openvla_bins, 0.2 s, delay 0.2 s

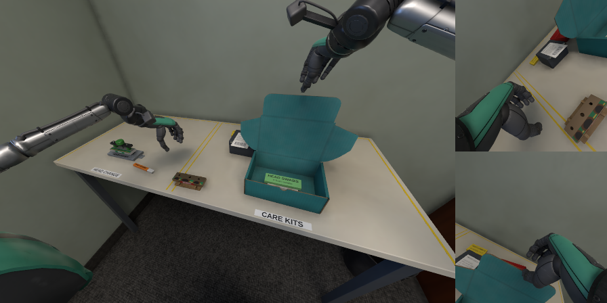R 217 -194 426, -2 50 87, 30 -82 48, 26, tips 15 26 124, 21 67 126, 4 68 125, -13 68 122, -28 70 109. L -210 -30 588, 7 77 63, -57 55 -61, 47, tips 15 -16 125, 21 -77 125, 4 -78 125, -13 -78 121, -28 -81 109. Base. Head 19 30. Camera 1288, -5 -79 -62

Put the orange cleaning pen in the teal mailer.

128 128 128 128 128 128 69 128 128 128 128 128 128 128 128 128 128 128 128 128 128 128 88 136 141 128 132 130 124 128 128 128 128 128 128 128 128 128 128 128 128 128 128 128 128 128 128 128 128
